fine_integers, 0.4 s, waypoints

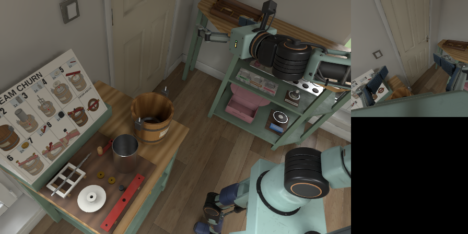R 382 -285 1386, 59 -75 -29, -77 -63 7, 138. Base. Camera 387 389 1749, 5 -62 -78, -95 -27 16
38196,-28466,138614,19716,-8715,14128,13799,0,0,0

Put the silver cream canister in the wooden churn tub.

38220,-28489,138609,19702,-8728,14112,13800,4579,5217,-1602
